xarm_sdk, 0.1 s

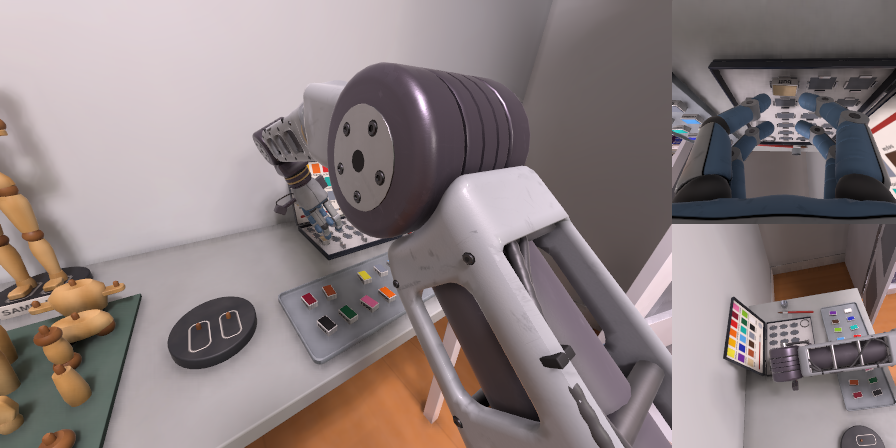R 821 412 49, 32 -33 -89, 66 75 -4, 30, tips 19 -22 147, 18 24 146, -18 21 147, -18 -20 146. Base. Head 18 24. Camera 300 219 303, 87 29 -40, 31 -95 0
arm.set_servo_cartesian([820.8, 412.1, 49.1, -177.6, 27.2, 139.4])
arm.set_gripper_position(202)
arm.move_thumb(18.5, -21.6, 146.7)
arm.move_index(18.4, 24.3, 146.4)
arm.move_middle(-18.4, 21.4, 146.8)
arm.move_ring(-18.4, -20.4, 146.3)
base.move(0.0, 0.0, 0.0)
head.move(18.2, 23.7)

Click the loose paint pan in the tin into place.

arm.set_servo_cartesian([820.8, 412.2, 49.4, -177.6, 27.2, 140.4])
arm.set_gripper_position(174)
arm.move_thumb(18.5, -19.6, 145.7)
arm.move_index(18.4, 22.3, 145.4)
arm.move_middle(-18.4, 18.4, 145.9)
arm.move_ring(-18.4, -18.4, 145.3)
base.move(0.0, -0.1, 0.0)
